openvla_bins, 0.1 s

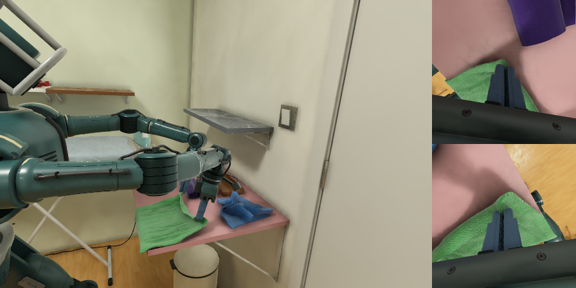R -53 234 804, -30 95 14, 7 16 -98, 3. L -131 182 978, -29 95 14, 92 32 -22, 3. Base. Camera 490, 7 -96 -26

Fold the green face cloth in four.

128 128 128 128 128 128 0 128 128 128 128 128 128 0 128 128 128
